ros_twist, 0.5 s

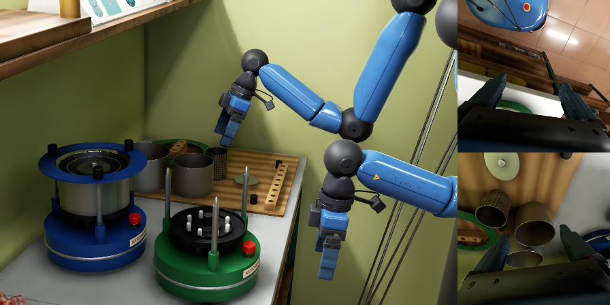R 535 -263 176, 34 9 -94, -25 97 1, 89. L 281 235 100, 6 0 -100, 0 100 0, 94. Base. Camera 429 1271 719, 5 -93 -36, -100 -8 5

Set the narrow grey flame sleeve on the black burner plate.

right_twist: {linear: {x: 0.039, y: -0.161, z: -0.093}, angular: {x: -0.04, y: 0.15, z: -0.16}}
right_gripper: {position: 0.090}
left_twist: {linear: {x: 0.000, y: 0.000, z: 0.000}, angular: {x: 0.00, y: 0.00, z: 0.00}}
left_gripper: {position: 0.094}
cmd_vel: {linear: {x: 0.000, y: 0.000}, angular: {z: 0.000}}
